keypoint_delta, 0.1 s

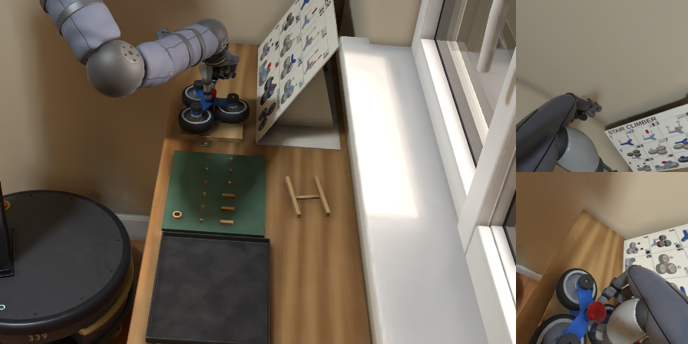R -31 968 1485, 0 100 0, 19 0 98, 14, tips 16 26 124, 16 65 125, 7 45 63, -10 43 56, -22 42 51. L 102 503 1656, 0 100 0, -97 0 -24, 96, tips 15 12 123, 21 -106 124, 4 -106 125, -13 -107 122, -28 -104 102. Camera 1815, 5 63 78, 100 -8 0

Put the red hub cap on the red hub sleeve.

R499509500505499514500499487t501511497i501490498m500500500r500500500l500500500 L500500500
